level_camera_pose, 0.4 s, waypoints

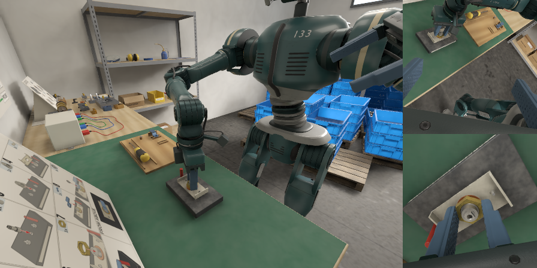R -38 341 418, -2 100 2, 25 2 -97, 30. L 269 38 356, -74 55 38, 22 -34 92, 110. Base. Camera 388, -1 42 91, 100 3 0
R491585354498600502525502403030 L567509339426555538522466592110 B500500500

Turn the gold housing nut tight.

R491587354498600502447500415001 L567509339426555538522466591110
